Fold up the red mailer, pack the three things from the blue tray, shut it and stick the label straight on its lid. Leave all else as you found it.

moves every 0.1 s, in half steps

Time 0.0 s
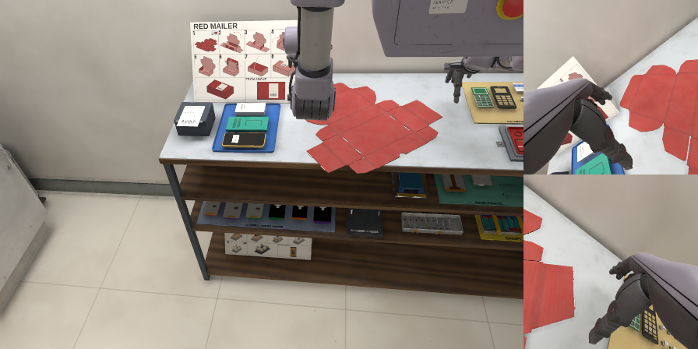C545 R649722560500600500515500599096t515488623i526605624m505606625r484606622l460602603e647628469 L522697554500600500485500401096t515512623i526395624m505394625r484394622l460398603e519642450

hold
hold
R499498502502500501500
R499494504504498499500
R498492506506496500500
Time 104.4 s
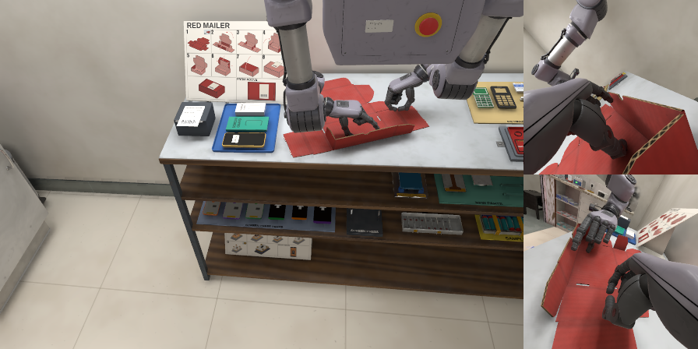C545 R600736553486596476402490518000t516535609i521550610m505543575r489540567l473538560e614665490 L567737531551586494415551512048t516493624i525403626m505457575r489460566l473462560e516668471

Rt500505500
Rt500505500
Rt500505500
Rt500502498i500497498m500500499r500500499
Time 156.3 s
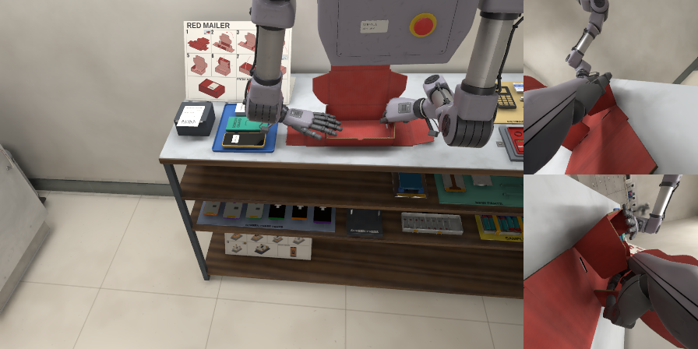C545 R593738544494575566401488505000t515536608i521548609m505545563r488543556l472540551e607665444 L528746533548588492419547535030t556396574i530357597m505346601r480356598l456378585e489667483

L502510532m500501501
L504508532m500501501
L506508533
L507506529
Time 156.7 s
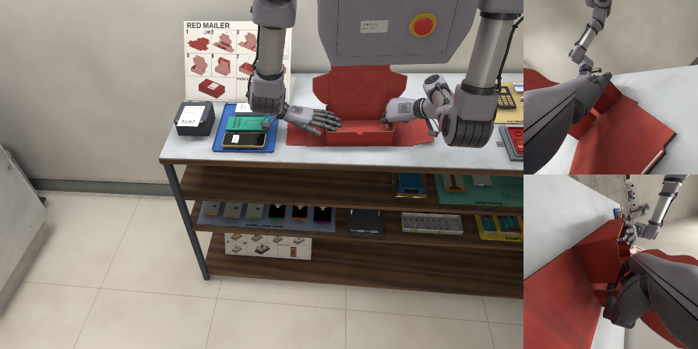C545 R593738544494575566401487505000t515536608i521548609m505545563r488543556l472540551e607665444 L528747539548588492419547535030t556396574i530356595m505347602r480356598l456378585e492667492

L505508514493500504500i500502503
L503510497486500507500
L503510490483500508500i500503503
L503512488483500508500i500503503
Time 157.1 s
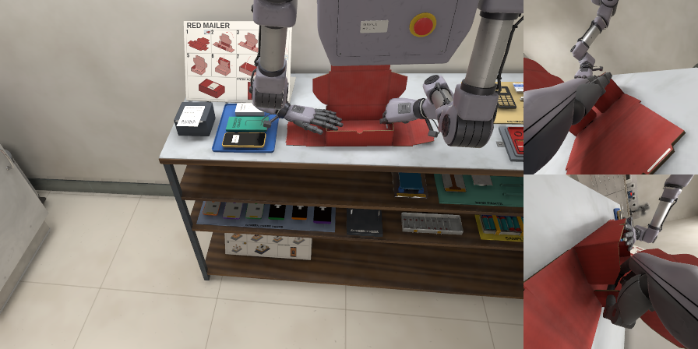C545 R593739544493575565401487505000t515536608i521548609m505545563r488543556l472540551e607665444 L529748539545588484418548531030t556396574i530356596m505347602r480356598l455375582e494666497

Rt508520490 L503516488485498509500i500503504
L503516490488498507500i500503504
Rt506517493i499481479m500500499r500501499l500500499 L500516492
Rt505513495i499485485m500500498 Li499504505l501505507
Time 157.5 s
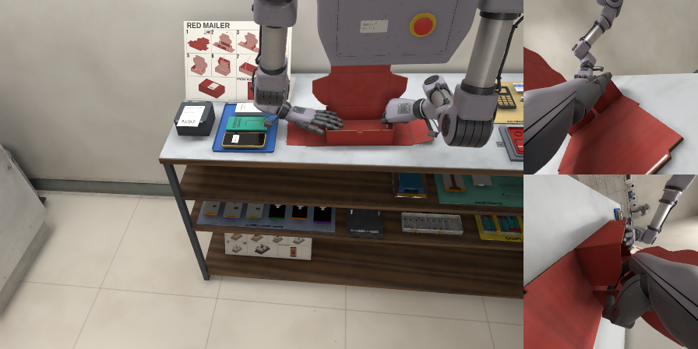C545 R593739544493575566401488504000t516536609i521548608m505545562r488543555l472540551e607665444 L529749538545587480418549529030t556396574i531355595m505347602r480356598l455374580e495666499

Rt503509497i499489490 Li499505505l501506508
Rm500501500 Li499505506l502508509
Rm500500501
L500514494i499504505
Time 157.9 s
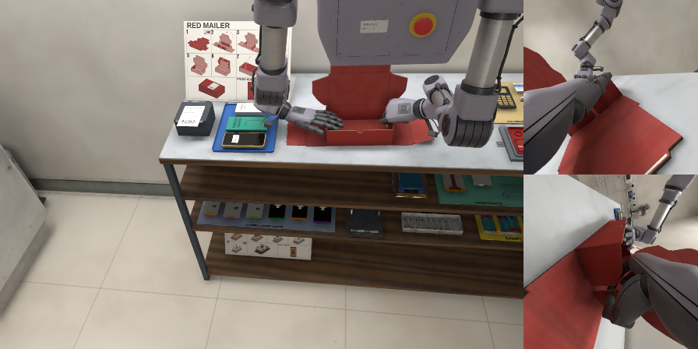C545 R593739544493575566401488504000t516535609i521548609m505545562r488544555l472540550e607665444 L529749538545587480418549529030t556396574i531355595m505347602r480356598l456378584e495666499

Ll501504505
Li499506507l501503504
Ll501503505
Li499506507
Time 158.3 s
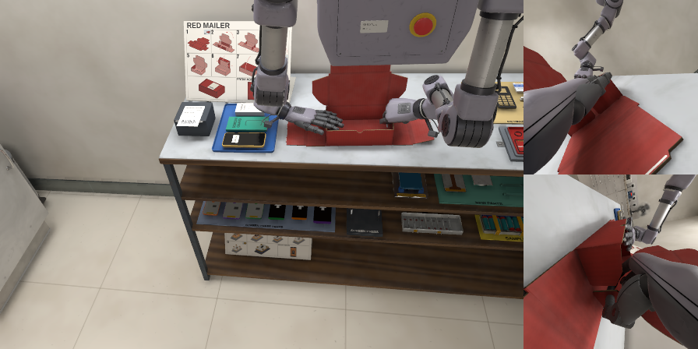C545 R593739544493575566401488504000t516535609i521548609m505545562r488544555l472540550e607665444 L529749538545587480418549529030t556396574i530356596m505347602r480356598l455376583e495666499

Ll501506507
Rt502507497i499491492 Ll502508510
Rt501502499i500497497 Ll502509510
Rt500499500i500501500
Li499505505l502508509
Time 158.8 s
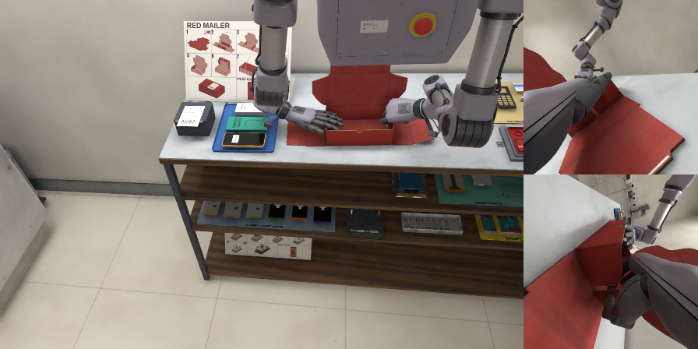C545 R593739544494575566401488504000t516535608i521549609m505545562r488544555l472540550e607665444 L530748538545587481418549529029t556396574i530357598m505347602r480356598l456378585e495666498

Rt500499500 Ll502507508
Rt500499500i500501500
Rt500497500i500503500
Rt500493500i501509500m500499503r500499503l500499503
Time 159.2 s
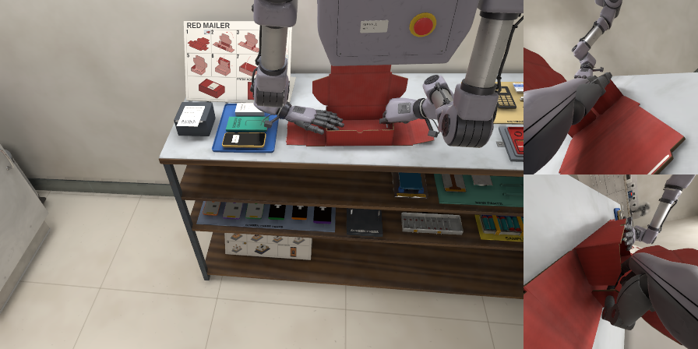C545 R593739544494575566401488504000t516533609i521551609m505545562r488544555l472540550e607665444 L530748538545587481418549529028t556396574i530359599m505347602r480356598l456377585e495666498

Rt499491501i501514500m500498507r500499505l501498505
Rt499494500i501511501m500499508r500499505l501498506 Ll502507508
Rt500499500m500499507r500499505l500498505 Li500502503
Rt500502499m500500503r500499505l500499504
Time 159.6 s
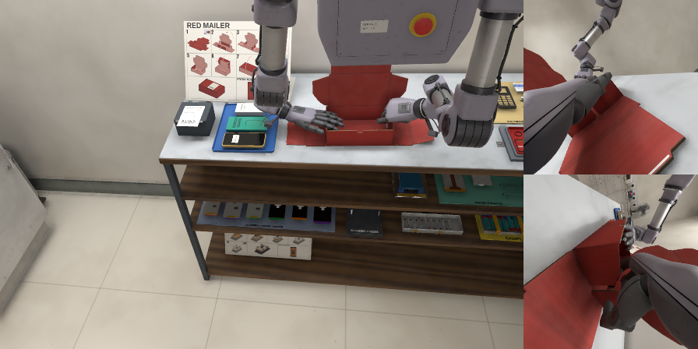C545 R593739544494575566401488504013t515525609i522564609m505543569r488542560l473538556e607665444 L530748538545587481418549530028t556396574i530359599m505347602r480356598l456377584e495666498

R499498496498500501500t500499499i500503500m500500504r500499504 Li500502502l502509509
R502474486484498504500t500494500i501506500m500501504r500499503l500500502 Li500503503
R505450474471496507500t500491502i501509500m500501505r500499502
R514442471463496509500t500491500i501509500
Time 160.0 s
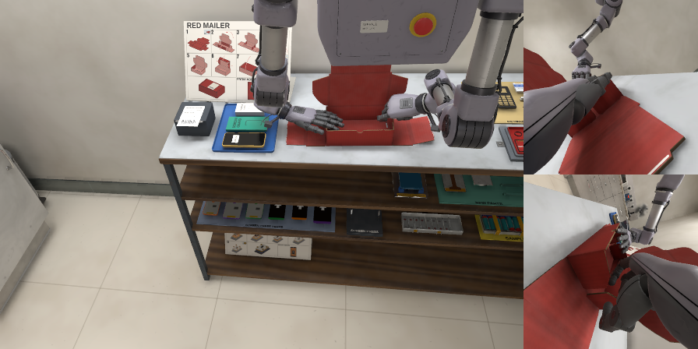C545 R593733541491581558401485504021t516521609i523570610m505544574r489541565l473537559e607665443 L530748538545587481418549530029t556396574i530358598m505347602r480356598l456379586e495666498

R526450474460498510500t500495499m500500501
R554472485461500508500t500498499m500500499 Li500502503
R577496491461502506500i500501500 Ll501506507
R590506497462502504500 Li500502503
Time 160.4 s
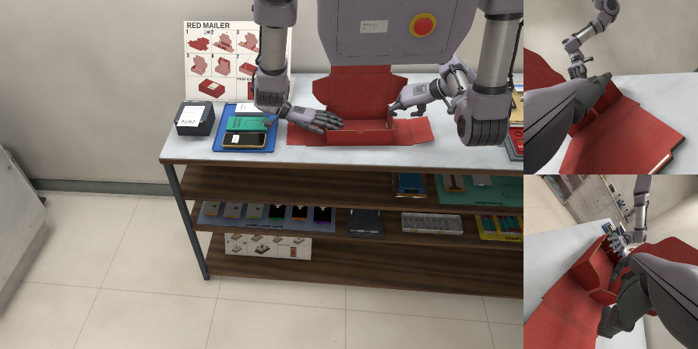C545 R603728536486593532402482509029t515516608i524576610m505544574r489540566l473537560e619666446 L530748538545587481418549530030t556396574i530356596m505347602r480356598l456379586e495666498

R590510497462502504500
R582516497464502505500 Ll502507508
R573526497465502505500 Li499504505
R548544498479502503500 Li499505505l502507507
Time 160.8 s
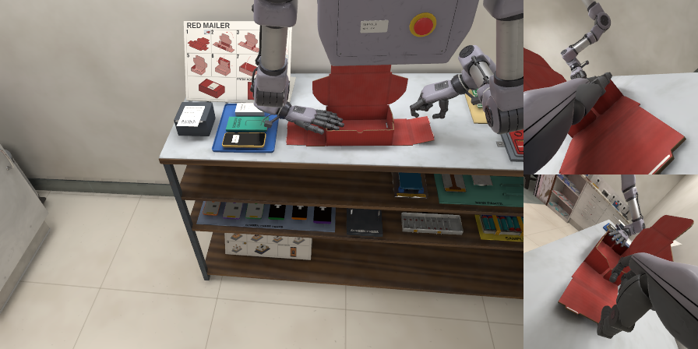C545 R620731535483598507403482515029t515516608i524576610m505544574r489540566l473537560e637665456 L530748538545587481418549530030t556396574i531355595m505347602r480356598l456377585e495666498

R523558500 Ll502508508
R494562498499500502500
R479550501501500504500
R464524503502500509500 L498516493i500503504
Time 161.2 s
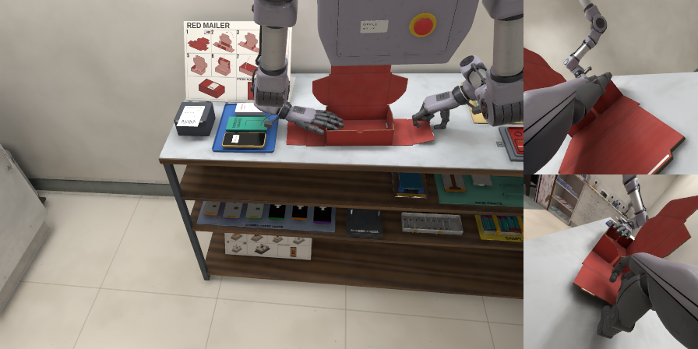C545 R621743535480598503403480517029t515516608i524576610m505544574r489540566l473537560e635666463 L530748538545587481418549530029t556396574i530358598m505347602r480356598l456379586e495666498

R451494504503500513500 Li500502503
R451466504503500519500
R452450502504500524500
R456440503505500522500
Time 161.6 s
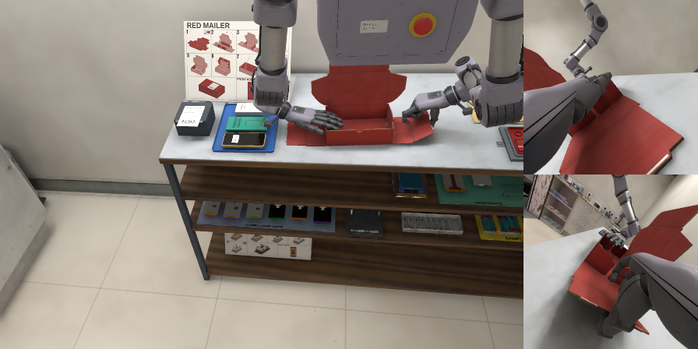C545 R611737536468595506407467516029t515516609i524576610m505544574r489540566l473537560e633667462 L529748538545587481418549529030t556396574i530356596m505347602r480356598l456379586e495666498

R452438502503500519500t500501500
R445440504
R441446505501500504500
R432456505
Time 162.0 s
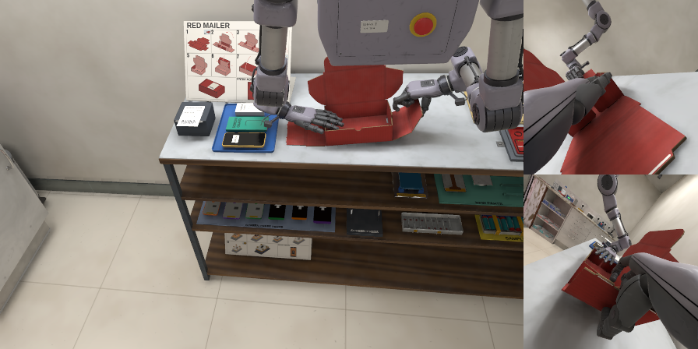C545 R600725537460591507410459515030t515515609i524576610m505544574r489540566l473537560e628667458 L530748538546587481418549529029t556396574i530357597m505347602r480356598l456380587e494666498

R441466505t500502499
R494468500499500496500
R552466493497500489500t500503499 Ll501505506
R581458490495500486500
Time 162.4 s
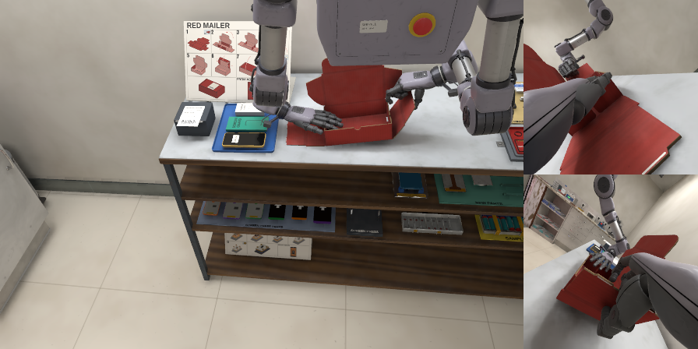C545 R598717538463593507408463515029t515516608i524576610m505544574r489540566l473537560e626667456 L529748538545587481418549529029t556396574i530357597m505347602r480356598l456379586e494666498

R579452490497500487500 Ll501504505
R548468492t500501500
Rt500499501
hold
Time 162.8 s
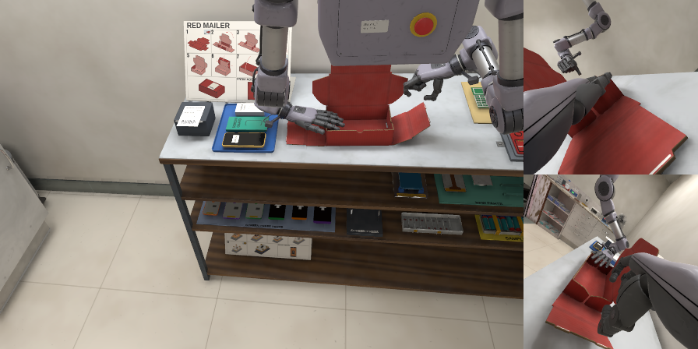C545 R609711536469595506406468516027t515518608i524576610m505544574r489540566l473537560e637665453 L530748538545587481418549529029t556396574i530357597m505347602r480356598l456377585e495666498

R498500499
Rt500499500
hold
hold
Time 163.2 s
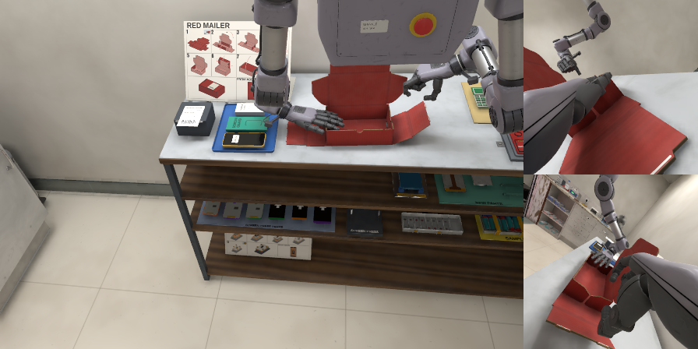C545 R609711536469595506406468516028t515517609i524576610m505544574r489540566l473537560e637665454 L530748538545587481418549530029t556396574i530357597m505347602r480356598l456377584e495666498

R501502498t500498503i500504505m500500504
Rt500492511i501513513m500505522
Rt500481515i502522514m500528544
Rt500475511i502520509m500554544
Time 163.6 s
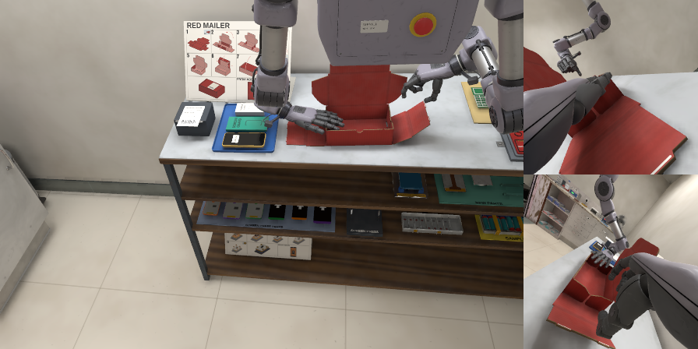C545 R609711536469595506406468516048t515507620i525591623m505549600r489540566l473537560e637665454 L530748538545587481418549530029t556396574i530357597m505347602r480356598l456377584e495666498

Ri501515502m500551526
Rm500536506
Rt500497499 Ll502507507
Rm500507499
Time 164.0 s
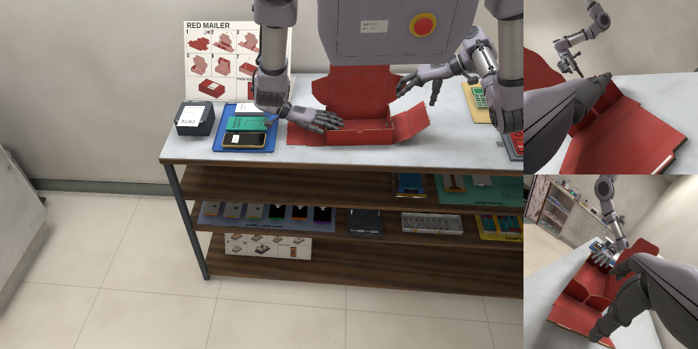C545 R609711536469595506406468516096t515489623i526604625m505604625r489540566l473537560e637665454 L530748538545587481418549530029t556396574i530357597m505347602r480356598l456378585e495666498

Li499504503l502507507
Rt500499500m500501500 Ll502506507
Ll502507507
Li499503503l502507508
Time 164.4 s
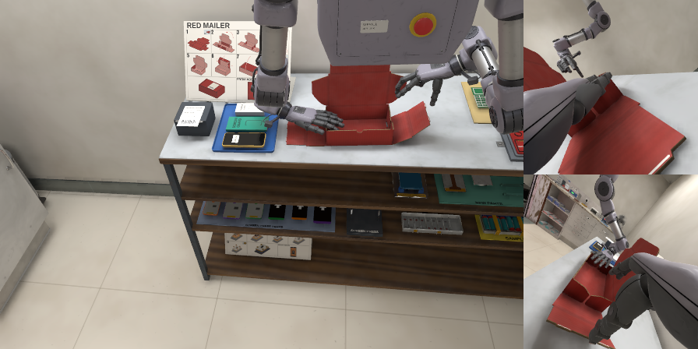C545 R609711536469595506406468516096t515488623i526604625m505606625r489540566l473537560e637665454 L530748538545587481418548529028t556396574i530360599m505347602r480356598l456378585e495666498

Ll502507507
Ll501505506
Ll502506507
R502502499t500502500i500498500m500498500 Li500501502
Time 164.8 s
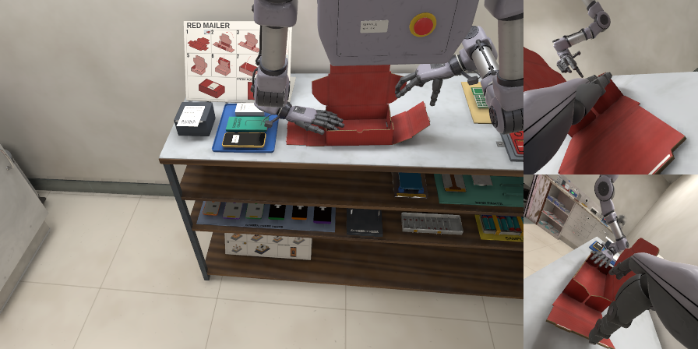C545 R609711536469595506406468516096t515488623i526604625m505606625r489540566l473537560e637665454 L530748538545587481418548530028t556396574i530360599m505347602r480356598l456378585e495666498

R518506494t500505501i499495500m500494500 Ll502506507
R536510489500498500500t500508501i499493500m500491500
R547514486500496500500t500509501i499491499m500490500 Li500501502
R547516486499496502500t500510500i499491499m500490500 Li500501502
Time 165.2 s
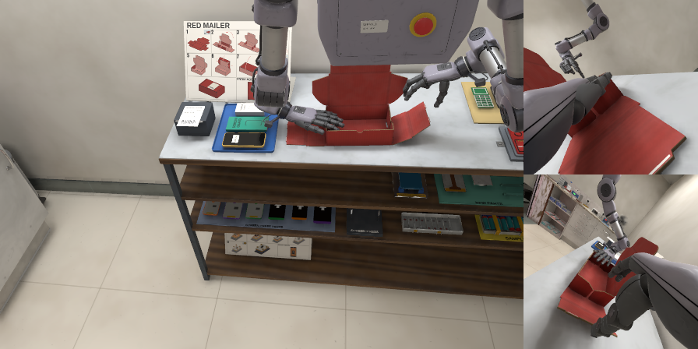C545 R615712535469595506406468514085t515496624i525595625m505597625r489540566l473537560e644662453 L530748538545587481418549530029t556396574i530358598m505347602r480356598l456378585e495666498

R547516488t500511500i499490500m500489500 Li500500501l502506508
R547516488499496502500t500511500i499494500m500489500
R545516485t500506500i499494500m500495500
R545514485499496502500t500501500i500499500m500500501 Ll502506507
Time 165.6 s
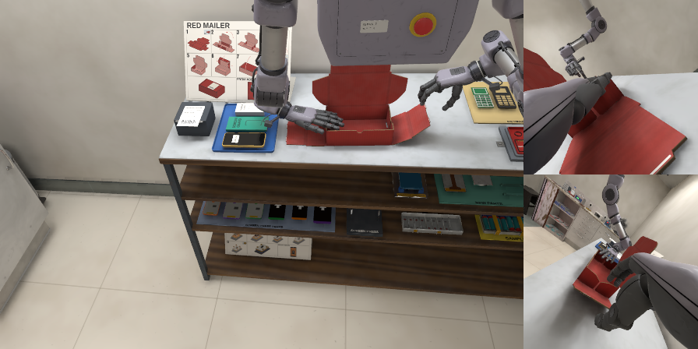C545 R624716532467594505406467512062t515508624i524585625m505585625r489540566l473537560e653659453 L530748539545587481418549530031t556396574i531354594m505347602r480356598l455377584e495666498

R545514485t500510500i500494500m500496500r500500499l500500499 Li499505505
R545514487502496501500t500501500i500499500m500498500r500499500l500500499
R543516487502496501500t500506500i500497500m500497499r500499500
R536524489t500498500i500502500r500500501l500500501 Ll502507508
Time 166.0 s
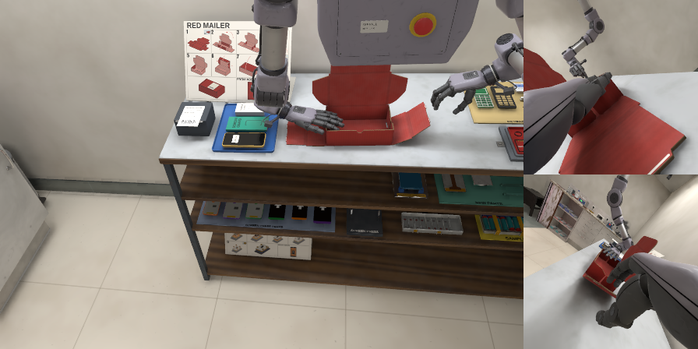C545 R634719530466594504407466509055t515512624i524582625m505583625r489540566l473537559e660655454 L530748538545587481418549530029t556396574i530358598m505347602r480356598l455377584e495666498

R516550494499498498500t500498500l500500501 Li500501501
R493572496m500501500 Ll502508509
R467556501499500510500 Li500500501
R453526504502500523500 Ll502508509
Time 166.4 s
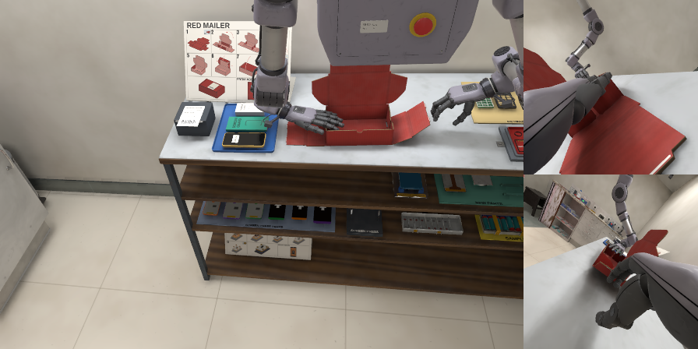C545 R633730529464593504407463509057t515511624i524583625m505583625r489540566l473537560e654659459 L530748538545587481418548530029t556396574i530357597m505347602r480356598l456377584e495666498

R450504503504500532500
R448498503504500538500
R443496504504500538500m500502501 Li500502502l502507508
R439494504503500536500
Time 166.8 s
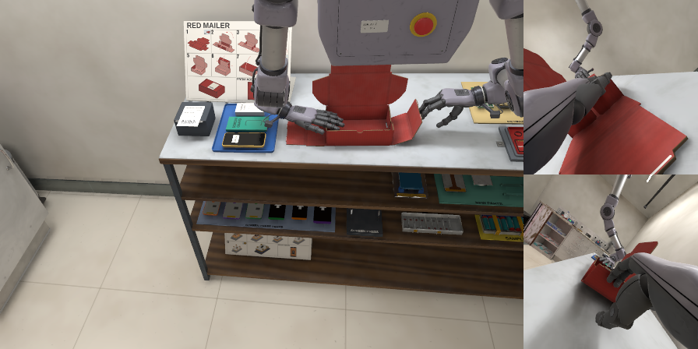C545 R622729531441580507420440507057t515511624i524583625m505583625r489540566l473537560e649662465 L530748539545587481418549530030t556396574i530356596m505347602r480356598l456377585e495666498

R437492504502498532500 Li500502502l502508508
R432490505502498530500m500499501 Ll502509509
R431488504502500523500 Li500502502
R433490503500500516500t500502500i500498500m500498500
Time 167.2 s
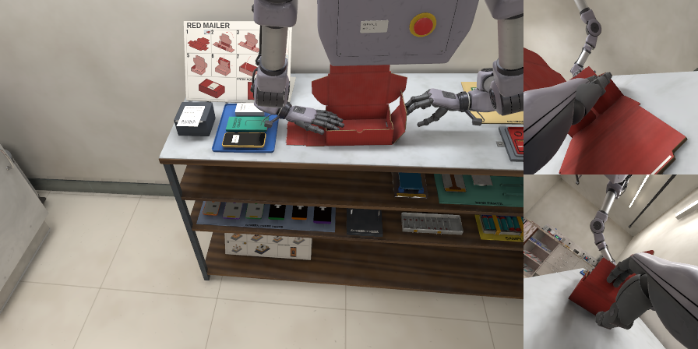C545 R608727532425566508434425505058t515511624i524583625m505583626r489540566l473537560e642664470 L530748538545587481418549530029t556396574i530357597m505347602r480356598l456379586e495666498

R431496504500500508500t500501500i500499500m500499499 Ll502507507
R434502505500500500500t500510500i500496500m500495499r500500498l500500499 Li500502502
R443506504499500487500t501523497i499489499m500489498r500500497l500500497 Li500502503l502507507
R458508503498500477500t503536490i499482497m500482495r500500497 Li500501502
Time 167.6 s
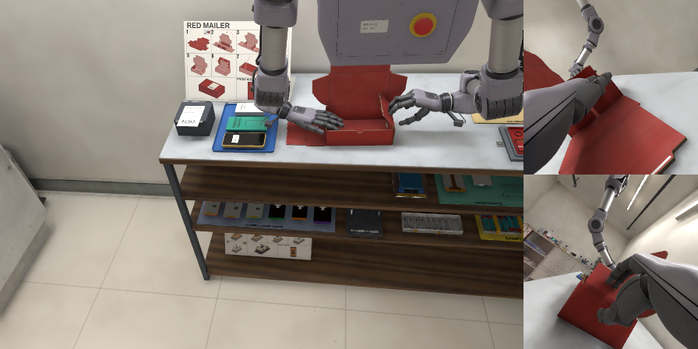C545 R594726533425565507435424505041t515521624i523576625m505577625r489540565l473537559e634667468 L530748538545587481418549530029t556396574i530358597m505347602r480356598l456380587e495666498

R468508502497500466500t504537486i498479496m500480494r500500497l500500497
R479510501496502462500t499485503i500503501m500505502r500500502l500500502
R477510500496502462500t498477505i501508502r500500503 Ll501505506
R477514500496502460500t498471505i501512502
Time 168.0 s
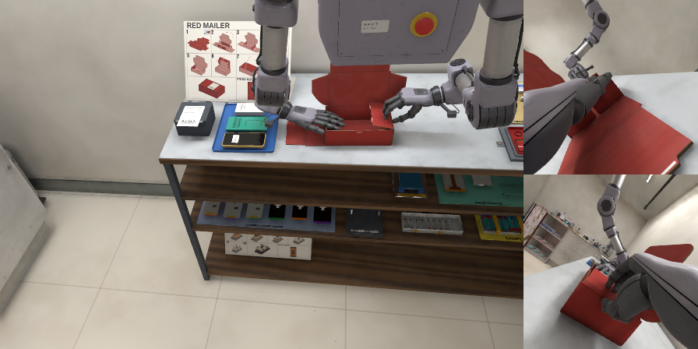C545 R591728533444582506418443507030t516526623i523572625m505570623r489540565l473537558e625668461 L530748538545587481418549529030t556396574i530356596m505347602r480356598l456380587e495666498

R486518498497500458500t499488502i501506501m500506503
R493520496495500457500t501500500i500501500m500503502 Ll501504505
R492526498494500459500t500505500i500498500
R492530498496500462500
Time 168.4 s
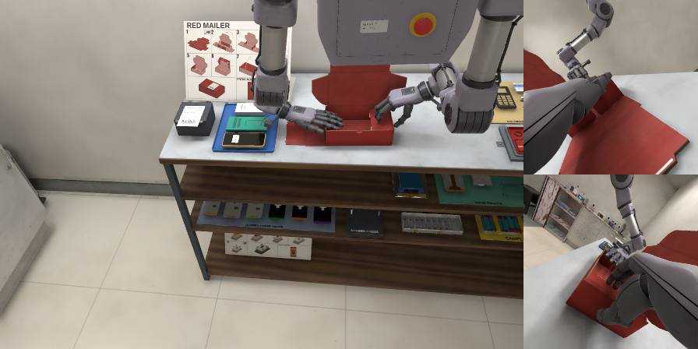C545 R589732534469595503405469509046t515516625i523577626m505577626r489540566l473537559e612668459 L530748539545587481418549529030t556396574i530356596m505347602r480356598l456377584e495666498

R497522497497500472500t500502500
Ri500498500m500499500
Rm500498500
hold
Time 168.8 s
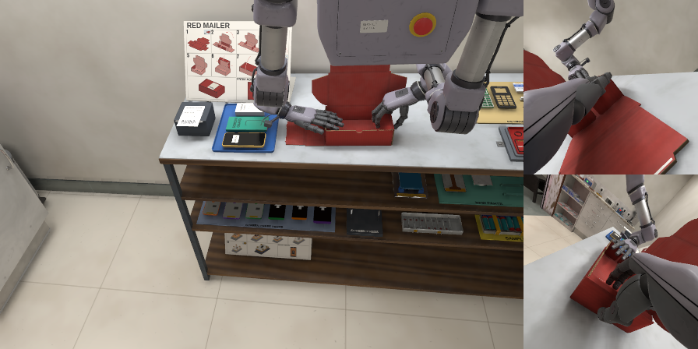C545 R588735534480598502402480509044t515518625i523576626m505577626r489540566l473537559e605668460 L530748539545587481418549529030t556396574i530356596m505347602r480356598l455377584e495666498

hold
Ri500498500m500498500
hold
Ri500497499m500498499 Li499503503
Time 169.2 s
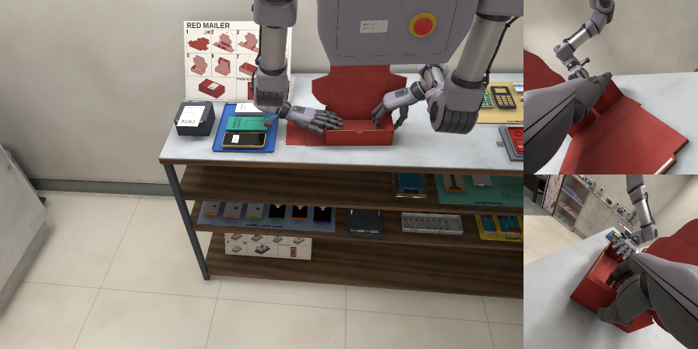C545 R588735534480598502402480509043t515518625i523576626m505576626r489540566l473537559e605668460 L530748539545587481418549529030t556396574i530356596m505347602r480356598l455377584e495666498

Rm500498499
Rm500498499 Ll502507508
hold
R503502497t500502500i500500501m500499500
R499502498499500496500t500505500i500501500 Ll502507508
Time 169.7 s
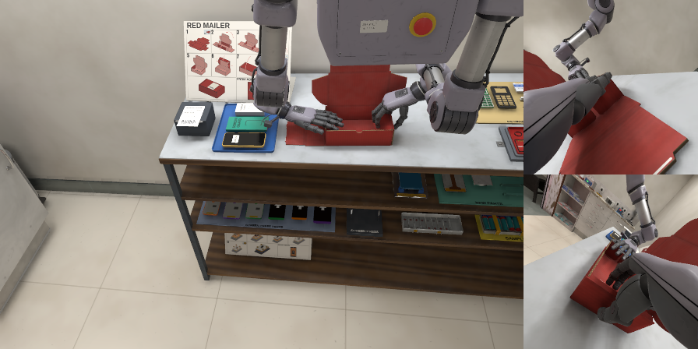C545 R588735534480598502402480509043t515518625i523575625m505576625r489540566l473537559e605668460 L529748539545587481418549529029t556396574i530358598m505347602r480356598l456377585e495666498

R496502501499500489500t500505500m500499500
R496502499499500487500t500505500m500499500
R501500498499500489500t500501500
R505500497t500508498i500496500m500496499r500500499l500500499 Ll502508508
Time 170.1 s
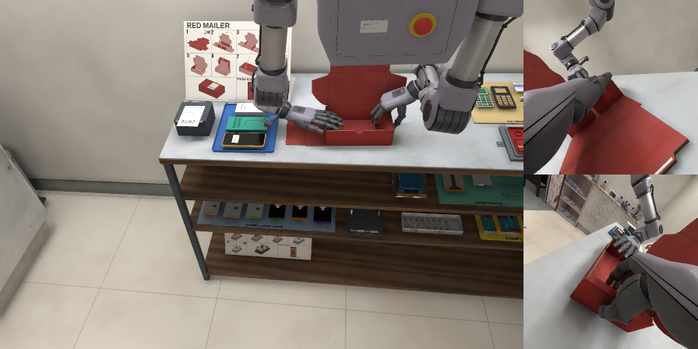C545 R588735534488599502401487509040t515522625i523577625m505576625r489540566l473537559e600667460 L530748539545587481418549529029t556396574i530358598m505347602r480356598l456377585e495666498

R507502498499500496500m500495499r500500498
R509502498l500500498
R509502498i500496499m500495499 Li500501501l502507507
Rr500500499 Ll502507507
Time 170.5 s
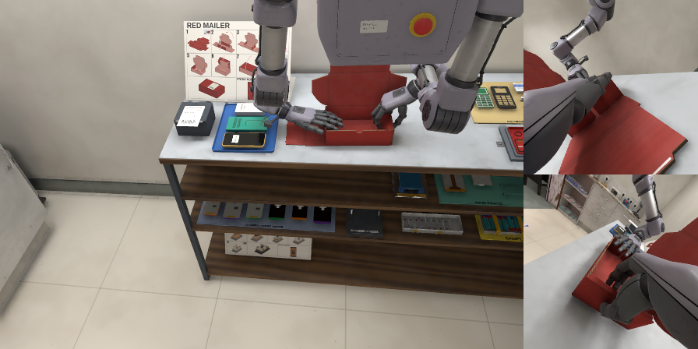C545 R589735534489599502401489509033t515527623i523575625m505575625r489540564l473537557e600667460 L529748539545587481418549529029t556396574i530358598m505347602r480356598l456380587e495666498

R505500497i500496500
R503500497499500502500m500496499 Li500500501
R505500497500500506500m500496499
R509500498501500511500i500496499m500496499 Ll501505506
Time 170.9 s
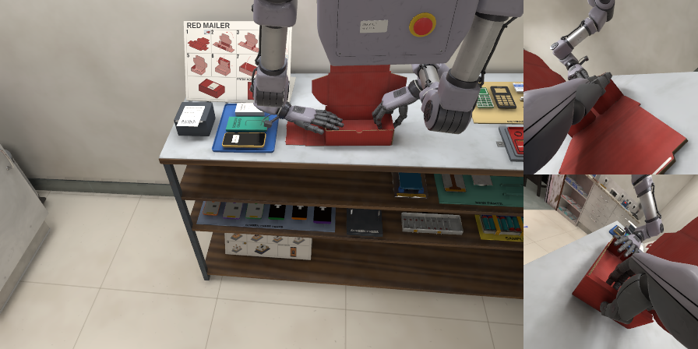C545 R589735534487599502401487509031t515528623i523573625m505573625r489540563l473537557e602667460 L529748539545587481418549529030t556396574i531355595m505347602r480356598l456381588e495666498

R509500496501500513500t500502500
R509500496501500513500t500503500i500497500 Li499504504
R509500496501500513500i500498500 Ll501504505
R509500496501500511500t501503500i500497500
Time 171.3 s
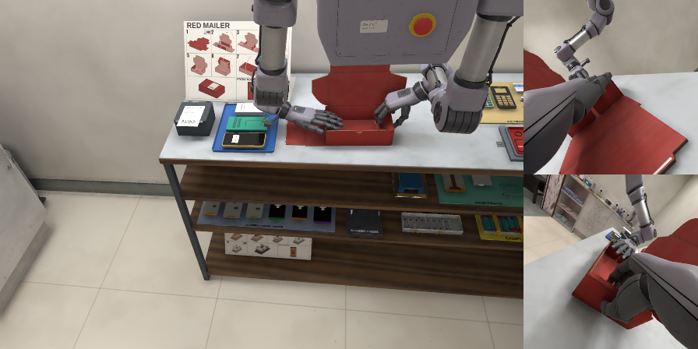C545 R590735534478598502403478509028t515530623i523573625m505573625r489540563l473537557e608668460 L529748539545587481418549529029t556396574i530358597m505347602r480356598l456378585e495666498

R509500498501500511500i500496499
R509500498501500513500t500503499m500496499 Li500502502
R509500498501500513500t500503499i500496499m500495499 Ll502506507
R509500496501500513500t500504499i500495499r500501499l500501499
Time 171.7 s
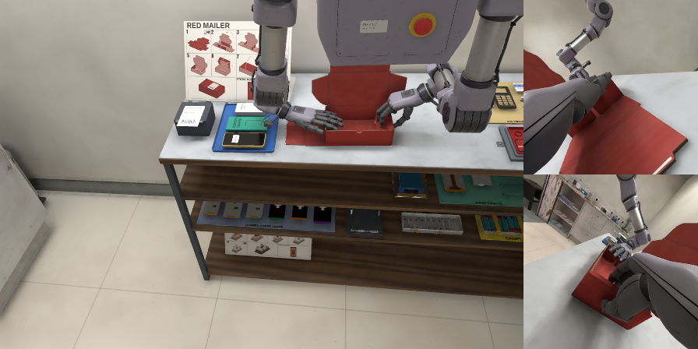C545 R591735534470595503405470509026t515532623i523572625m505572625r489540563l473537557e613668460 L529748539545587482418549530028t556396574i530359598m505347602r480356598l455377584e495666498

R507500496501500513500t500504499m500494499
R507500498501500513500t501505499i500495500 Ll502506507
R507500498501500511500t501506498i500494499m500493498r500500499
R507500498501500511500t501507498i500493499m500493498l500500499
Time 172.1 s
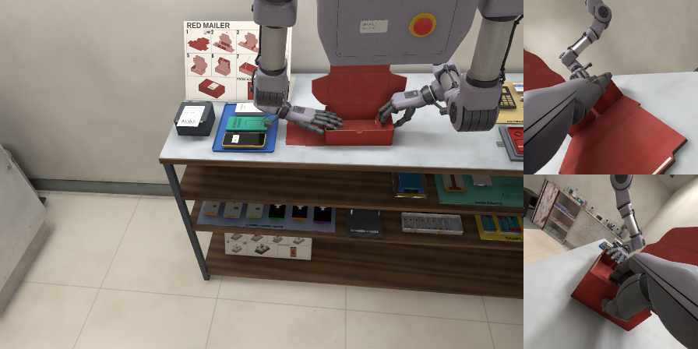C545 R591734534462592504408462509022t515533623i523571625m505571625r489541562l473538556e618668461 L529748539545587481418549529028t556396574i530359598m505347602r480356598l456377585e495666498

Rt501508498i499493499m500492498 Li500501501
Rt501509498i499493499r500500499 Li500500501l502507507
R499502498499500487500t501510497i500493498m500492497 Ll502507508
R496502499498500475500t501511497i499493498m500492497 Li500500501
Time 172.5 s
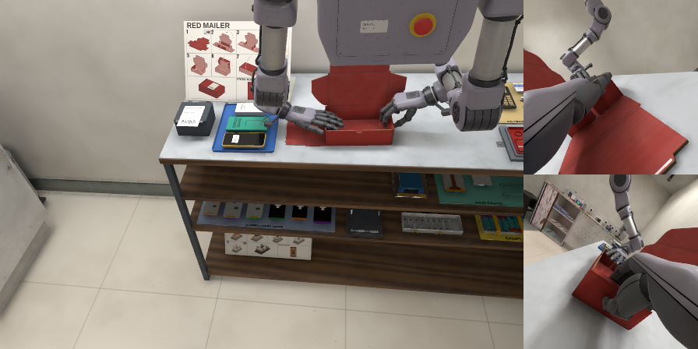C545 R592735534463593504408463508015t515537622i522567625m505567624r489541561l473538555e618668461 L530748539545587481418549529029t556396574i530356596m505347602r480356598l456379586e495666498

R492502498498500470500t501511496i499493498m500492497r500500499l500500499 Li500501501
R492504498497500472500t501513496m500494498 Li500501501
R493510496498500483500t502514495i500495499m500494499
R493514494t502515494i500496499m500495499 Li500501502
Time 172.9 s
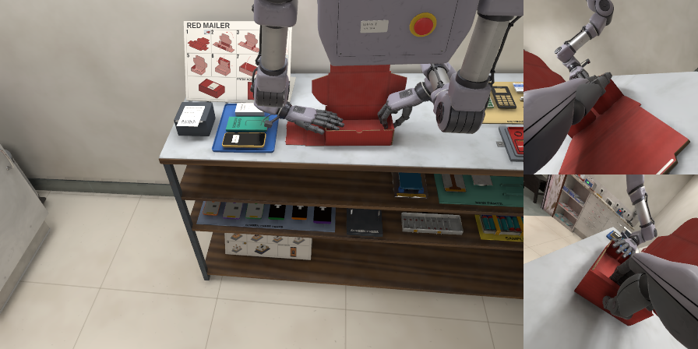C545 R592736534480598503402480509008t515539622i522562623m505562623r488541560l473538554e608668460 L530748539545587481418549530030t556396574i530356596m505347602r480356598l456378585e495666498

R494512492t502516494i500495499m500495499r500501499
R489510493t502515494i500495499m500494498l500501499
Rt502515494i500494499
Rt503517494m500494498 Li499504505
Rt503518493i500494498r500500499
Rt503519492m500493497 Li499504505
Rt503520491i500493497l500500499
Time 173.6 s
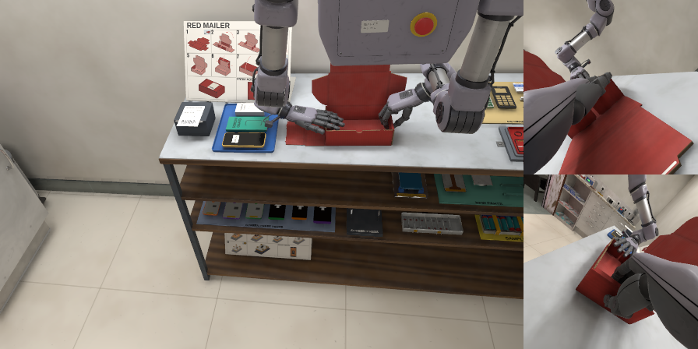C545 R592736533481598503402481509004t515541621i522560623m505560623r488542558l472539553e608668459 L530748539545587481418549530030t556396574i530355596m505347602r480356598l456378586e495666498

Rm500492496
Rt504521490i500492497m500491496r500500499 Li499504504l502506506
Rt504522489
Rt504523489i499491497
Rm500490496l500501499 Ll502506506
Rt503519492i500493498m500492497r500501499 L498514491l502506507
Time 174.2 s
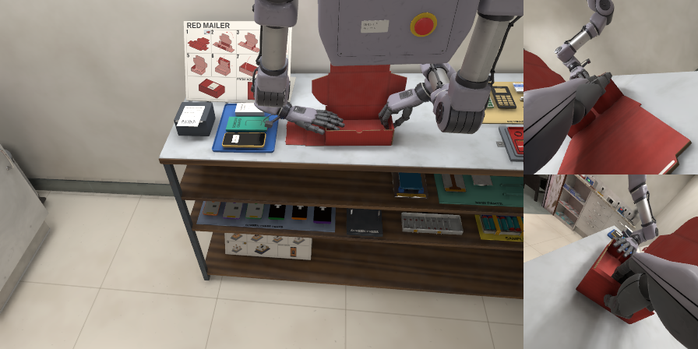C545 R592736533481598503402481509004t515541621i522560623m505560623r488542558l472539552e608668459 L530748538545587481418549529029t556396574i530358597m505347602r480356598l456379586e495666498

Rt502514495i500496499m500495498r500501498l500501499 L503514490
Rt502510497i500498500m500497499l500500499 L504512491
Rt502507497m500498499 L504508491l501505506
R491506496t501503499i500499500m500499500r500500501 L503502490
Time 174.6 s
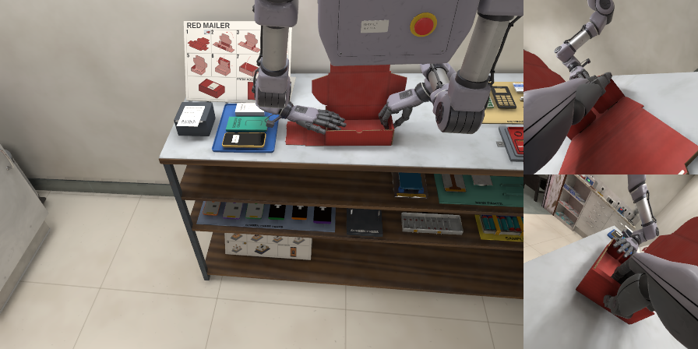C545 R592736533481598503402481509005t515540622i522560624m505560623r488543556l472540551e608668459 L531748538545587481418548529029t556396574i530358598m505347602r480356598l456379587e495666497

R492502498t500501500i500500499m500499500l500500501 L503492490l501504505
R494498500m500500501 L500474492
R498494501m500500499 L500456494t497499500i500498498l501504504
R499494502i500499500m500499499 L496450499501500502500l501502501
